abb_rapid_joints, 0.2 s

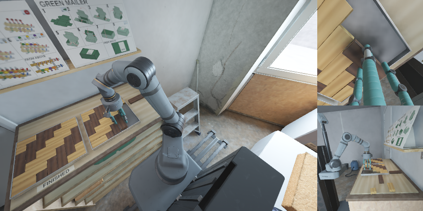R joints 43 -73 24 100 -18 69 10, 477 72 58, -4 0 -100, 0 -100 0, 63. Torso joints 677. Base. Camera 2 121 658, 52 -41 -75, -62 -79 0
MoveAbsJ [43.1,-72.9,23.7,99.7,-17.8,69.0,10.3], vmax, fine, tool0;
g_MoveTo 63.0;
Set_torso [676.5];
Set_base [0.0,0.0,0.0];

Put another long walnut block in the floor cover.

MoveAbsJ [42.9,-72.5,24.3,99.4,-17.7,68.9,10.2], vmax, fine, tool0;
g_MoveTo 54.1;
Set_base [0.0,-0.2,0.0];
